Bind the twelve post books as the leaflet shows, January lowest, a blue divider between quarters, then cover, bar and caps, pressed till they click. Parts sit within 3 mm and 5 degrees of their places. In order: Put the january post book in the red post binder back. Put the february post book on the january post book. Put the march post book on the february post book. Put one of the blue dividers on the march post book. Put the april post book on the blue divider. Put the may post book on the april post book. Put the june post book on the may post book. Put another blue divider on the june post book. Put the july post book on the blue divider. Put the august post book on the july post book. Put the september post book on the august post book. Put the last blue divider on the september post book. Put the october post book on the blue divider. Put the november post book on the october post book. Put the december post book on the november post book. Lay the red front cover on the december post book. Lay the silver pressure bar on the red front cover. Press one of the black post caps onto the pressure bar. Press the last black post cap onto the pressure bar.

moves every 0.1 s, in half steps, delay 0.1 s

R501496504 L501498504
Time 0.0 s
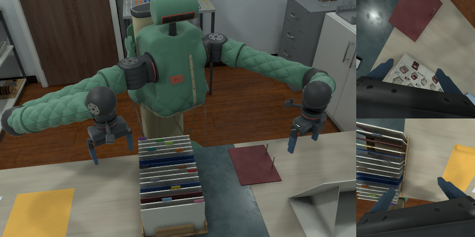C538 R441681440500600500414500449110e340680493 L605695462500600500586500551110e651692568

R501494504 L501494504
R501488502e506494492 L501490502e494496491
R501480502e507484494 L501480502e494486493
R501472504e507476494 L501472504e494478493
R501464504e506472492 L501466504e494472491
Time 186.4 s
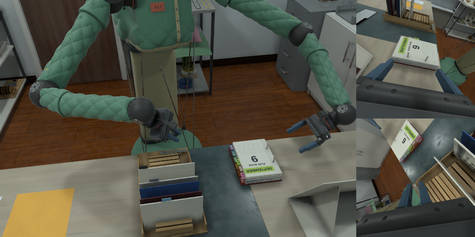C538 R492693475549582529477545414018e357671524 L611721495416554490488500599110e644659624

R455474456476474519500
R454474450476476519500
R453474446476476519500
R452476442476476519500
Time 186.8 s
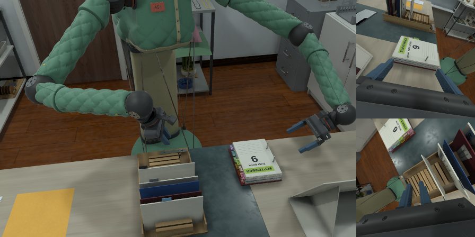C538 R483689465533592522489527404018e358662519 L611721495416554490488500599110e644659624

R450480435476476519500
R447484425476476519500
R449494416478478518500
R449504408479478516500
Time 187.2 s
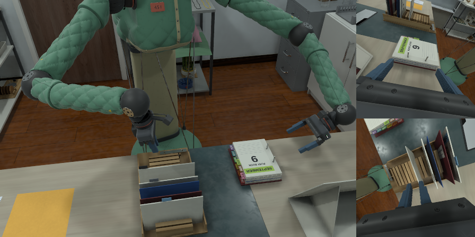C538 R473685450518598511503510401018e359654515 L611721495416554490488500599110e644659624

R457518416483484513500
R466530434488490509500
R478534456493494504500
R487532473
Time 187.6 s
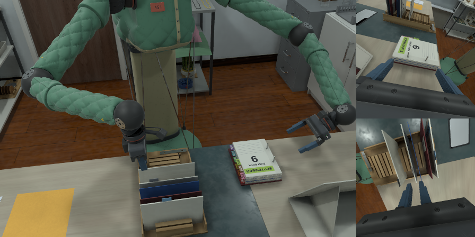C538 R465690434509600502513501401018e361651512 L610721495417554490488500599110e644659624

R493522487498500501500e519504493
R497512495
hold
R499500502
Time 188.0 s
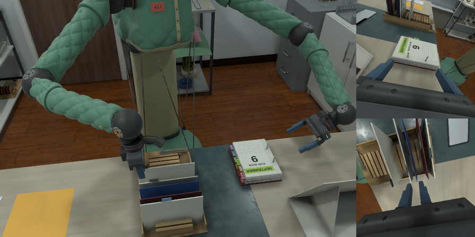C538 R463694431509600501514500401018e361651512 L610721495417554490488500599110e644659624

hold
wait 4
R501496504
hold
hold
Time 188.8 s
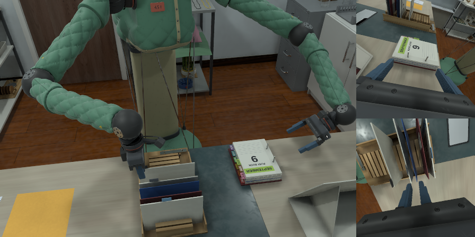C538 R464695431509600501514500401018e361651512 L610721495416554490488500599110e644659624

hold
R501508502500500500493
R501524502
R502544501
R502556501500498500500
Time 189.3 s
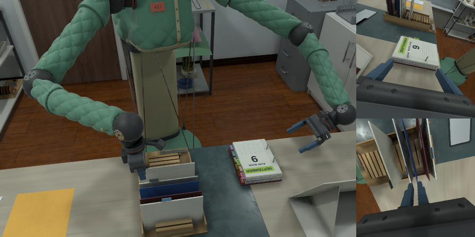C538 R464698431509600501514500401011e362652513 L611721495416554490488500599110e644659624

R505562503
R503556503
R503550503498500501500
R503542503
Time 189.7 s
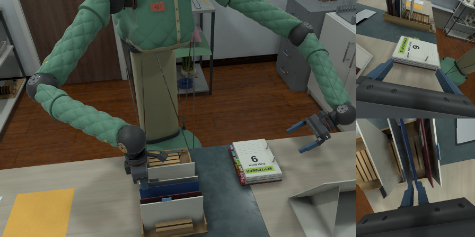C538 R465711431509600502514500401011e363657514 L610721495416554490488500599110e644659624

R503530505
R502516501
hold
R499500502
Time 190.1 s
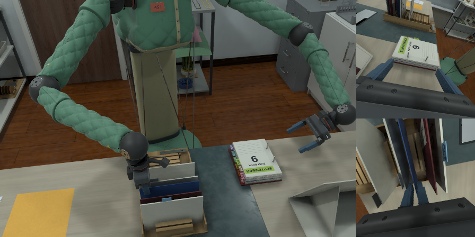C538 R465717431508600501515500401011e364660515 L611721495417554490488500599110e644659624

hold
hold
R498496501500500500489
hold
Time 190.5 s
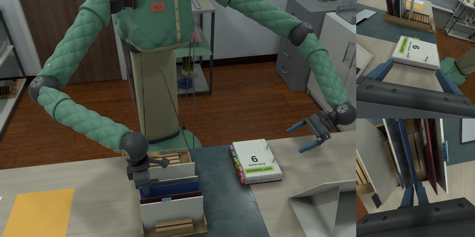C538 R465717432508600501515500401011e364660515 L610721495416554490488500599110e644659624

hold
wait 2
R499486502
R499472502
R501446502
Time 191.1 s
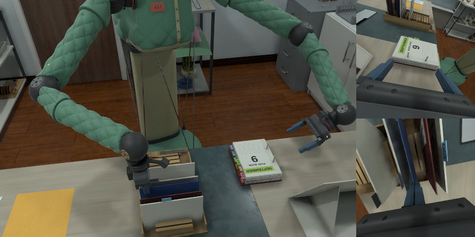C538 R465716432508600501515500401001e364660515 L610721495416554490488500599110e644659624

R501424502
R501402502e511466480
R501392502e511460479
R501384502
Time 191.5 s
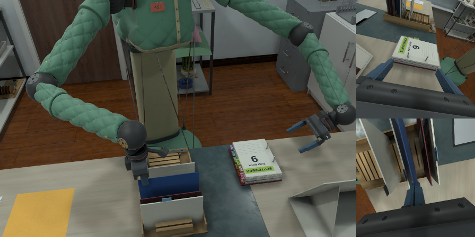C538 R465703432508600501515500401001e363655513 L610721495416554490488500599110e644659624

R499386504
R502394508502502499500
R510402514501502498500
R525416533505506495500
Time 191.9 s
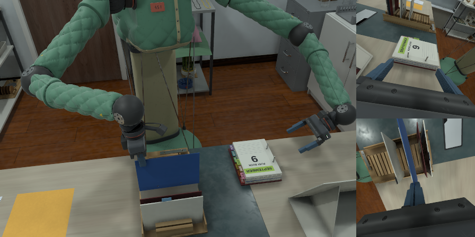C538 R465680432508600501514500401001e363646510 L611721495416554490488500599110e644659624

R540428549509510494500
R558442570516514490500
R569458581519518485500e536514488
R569480583523522484500
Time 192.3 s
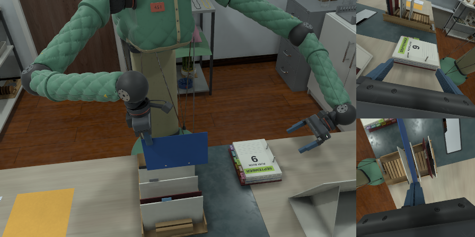C538 R473665441513599506508505400001e365644508 L610721495416554490488500599110e644659624

R566492580524524481500
R563504572524524481500
R559510567524524481500
R556516564526526481500
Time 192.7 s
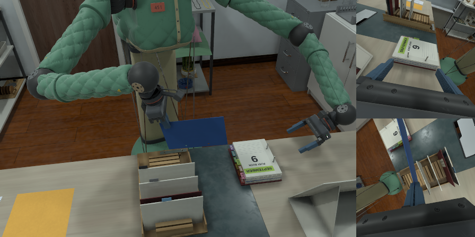C538 R487663457527595518493520402001e368650509 L611721495416554490488500599110e644659624

R550518557524524481500
R548522556524524481500
R547524554524524481500
R546524550524526479500
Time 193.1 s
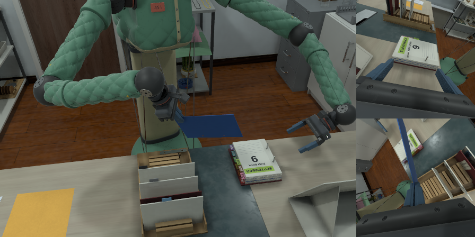C538 R499667469543586527480538410001e370660512 L611721495416554490488500599110e644659624

R546526548524526479500
R540526543524524481500e507552527
R540528543524524481500e508552529
R542528541524524481500
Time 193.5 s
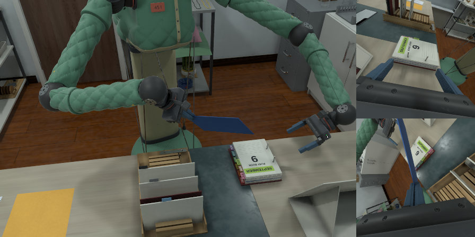C538 R508673478559574532471556422001e369671518 L611721495416554490488500599110e644659624

R542530541524524481500
R541530539524524479500
R539534539524526479500
R539534537524526481500
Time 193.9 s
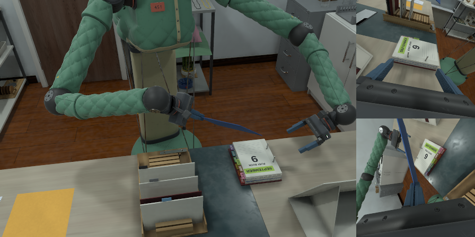C538 R517680486573560532468572439001e369682526 L611721495416554490488500599110e644659624

R539536537524524481500
R541540537522524482500
R540542535522524482500
R543546538524526481500
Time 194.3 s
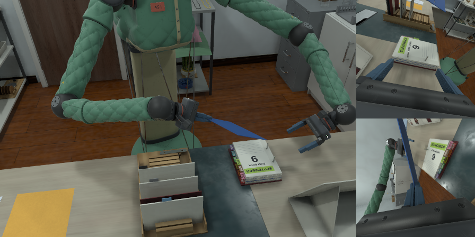C538 R526688493585545527468585458001e370694536 L611721496416554490488500599110e644659624

R543548536524526481500
R546554540522526480500
R549562539522524480500
R554572542522522482500
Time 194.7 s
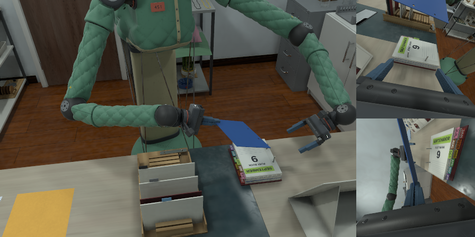C538 R535698501594530517474594478001e373708549 L611721496416554490488500599110e643659624

R555574537521520484500
R552570534515516488500
R546566527510512491500
R541554520505508497500e544526528
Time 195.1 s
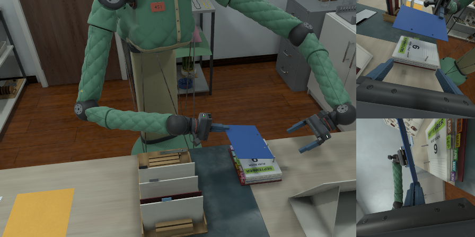C538 R547713508598517507483598495001e382721564 L611721496416554490488500599110e643659624

R530538511501504498500e536514511
R518522506e528508503
R507514504e521508501
R502502501e514504498
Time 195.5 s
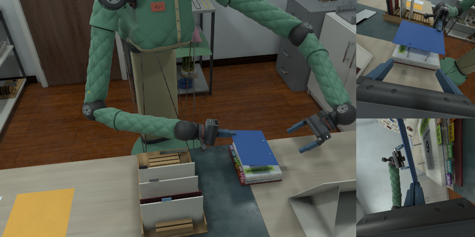C538 R554723511599515503485599498001e388725569 L611721495416554490488500599110e643659624

hold
hold
hold
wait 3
R496496501
